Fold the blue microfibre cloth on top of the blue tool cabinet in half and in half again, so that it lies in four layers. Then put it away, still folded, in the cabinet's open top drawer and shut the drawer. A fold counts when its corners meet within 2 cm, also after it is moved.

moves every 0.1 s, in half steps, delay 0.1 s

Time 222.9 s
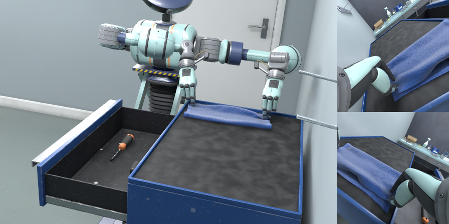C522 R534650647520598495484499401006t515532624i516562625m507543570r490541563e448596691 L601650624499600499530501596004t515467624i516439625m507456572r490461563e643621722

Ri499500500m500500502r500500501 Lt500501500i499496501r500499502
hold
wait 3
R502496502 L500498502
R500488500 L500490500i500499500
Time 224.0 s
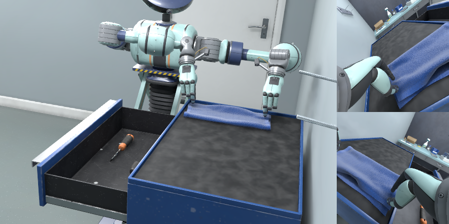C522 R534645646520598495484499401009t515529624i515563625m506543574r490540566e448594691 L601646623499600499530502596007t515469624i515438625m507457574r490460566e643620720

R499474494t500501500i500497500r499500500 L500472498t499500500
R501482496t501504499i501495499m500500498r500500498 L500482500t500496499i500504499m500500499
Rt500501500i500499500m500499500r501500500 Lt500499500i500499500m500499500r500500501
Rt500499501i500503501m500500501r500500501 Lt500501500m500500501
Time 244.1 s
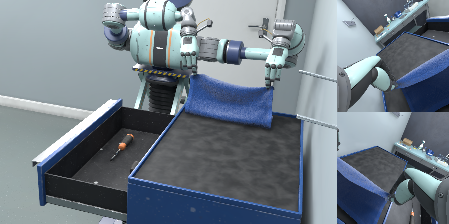C522 R533616639521598495480499402000t516537624i516554625m507545563r490543555e452577698 L598617614500600499534502594000t516461624i517445626m507455563r490457556e636611703

hold
hold
hold
hold
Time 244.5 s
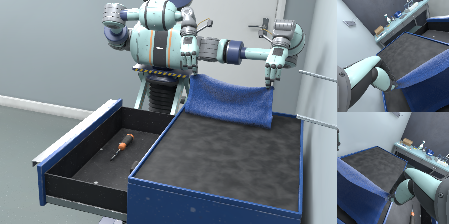C522 R533616639521598495480499402000t516537624i516554625m507545563r490543555e452577698 L598617614500600498534502594000t516461624i517445626m507455563r490457556e636611703

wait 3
L500498502
R501504508 L501504506
R503516517 L503516515
R508528526 L508528522
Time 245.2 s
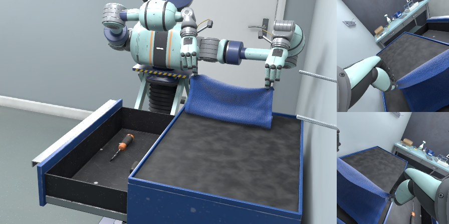C522 R533617639521598495480499402000t516537624i516554625m507545563r490543555e452577698 L598618614500600498534502594000t516461624i517445626m507455563r490457556e636611703

R509534528 L510534526502500500500
R509534528500500502500 L510534524
R508534526 L508534522
R506532523 L508534522
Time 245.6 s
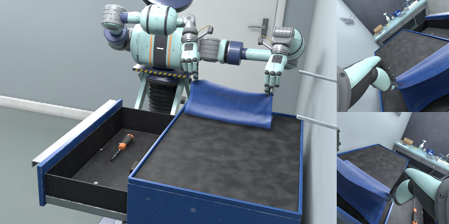C522 R535625645520598495480499402000t516537624i516554625m507545563r490543555e451579697 L600627619500600499534501594000t516461624i517445626m507455563r490457556e640615710

R506532521 L507532519
R505526517 L507524518
R504514511 L504512511
hold
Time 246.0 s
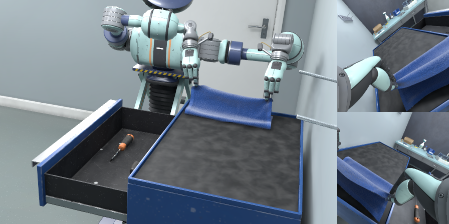C522 R536631648520598495480499402000t516537624i516554625m507545563r490543555e451580696 L601632622500600499534501594000t516461624i517445626m507455563r490457556e641616715

hold
hold
R499484496 L496484489
R496468487 L492468476
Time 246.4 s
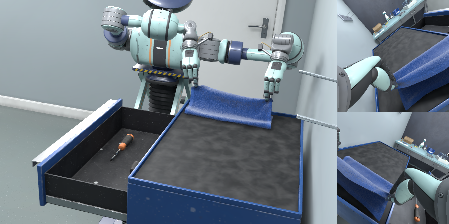C522 R536631648520598495481499402000t516537624i516554625m507545563r490543555e451580696 L601632622500600499534501594000t516461624i517445626m507455563r490457556e641617715

R493460482 L487460469
R491460480500500498500 L485460469498498500500
R491460480 L486460467
R493460481 L487460469
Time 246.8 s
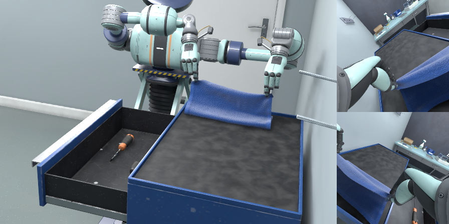C522 R534623643521598495480499402000t516537624i516554625m507545563r490543555e451578697 L598624615500600499534501594000t516461624i517445626m507455563r490457556e638614707

R495464481 L489462472e466472441
R495472485 L490470476e470474452
R500496502i503486494 L497494493
R505520519 L503522515
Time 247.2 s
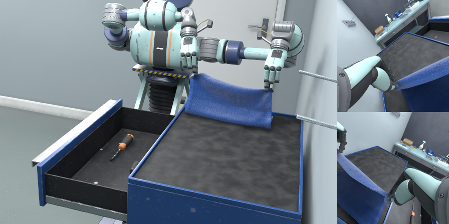C522 R533616639521598495480500402000t516537624i516554625m507545563r490543555e452577698 L596618608499600499534501594000t516461624i517445626m507455563r490457556e634610699

R509534528 L510536526
R511536528 L511536528
R508536526 L510536526
R506534523 L508534524
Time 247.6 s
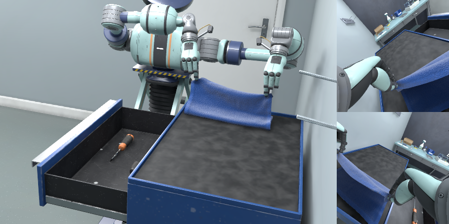C522 R535624644521598495480499402000t517537624i518553625m507545563r490543555e451578698 L597625613500600498534502594000t516461624i517445626m507455563r490457556e637612704

R506532521 L506532521
R507530519 L507528519
R506518513 L506518513
hold
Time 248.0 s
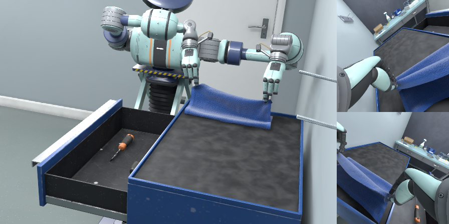C522 R536631648521598495481499402000t517537624i518553625m507545563r490543555e451580696 L599632617500600498534502594000t516461624i517445626m507455563r490457556e640616710

hold
hold
hold
hold
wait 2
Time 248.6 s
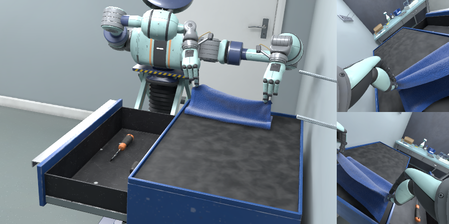C522 R536631648521598495481499402000t517537624i518553625m507545563r490543555e451580696 L599632617500600499534502594000t516461624i517445626m507455563r490457556e640616710

R501514508 L505512515
R503528515 L512526526500502500500
R507536519500498502500 L515532531
R507536519 L513532531
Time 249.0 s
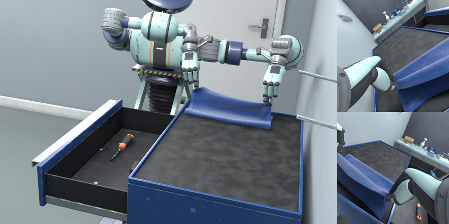C522 R536635649521598495481499402000t517537624i518553625m507545563r490543555e451581696 L600636620500600499534501594000t516461624i517445626m507455563r490457556e641617714

R505532515 L510530526
R502526511 L506526521
R502526511e494530487 L507524518
R502526511e495536485 L507524518
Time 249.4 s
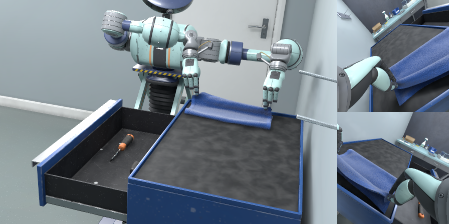C522 R537641652520598495481499402000t517537624i518553625m507545563r490543555e452584695 L602642625500600498534502594000t516461624i517445626m507455563r490457556e643619720

R504524511e495540485 L507524518500500502500
R502522511e494538487 L507522518
R503514509e494528491 L504512513
Re495518493
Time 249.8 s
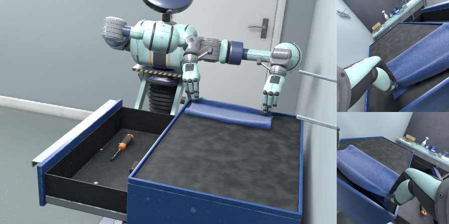C522 R538647654520598495481499402000t517537624i518553625m507545563r490543555e452590692 L603647628499600498534502594000t516461624i517445626m507455563r490457556e644620726

hold
hold
L502500502
hold
L502500502
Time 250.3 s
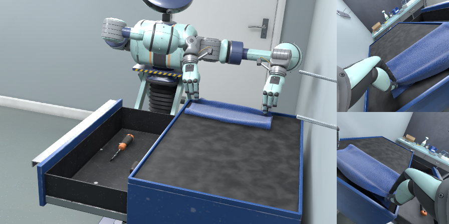C522 R538647654520598495481499402000t517537624i518553625m507545563r490543555e452590692 L603647628499600498534502594000t516461624i517445626m507455563r490457556e644620726

L502500502
R500498502
hold
L502498502
hold
R498488498 L499488496
R496470487 L494472487
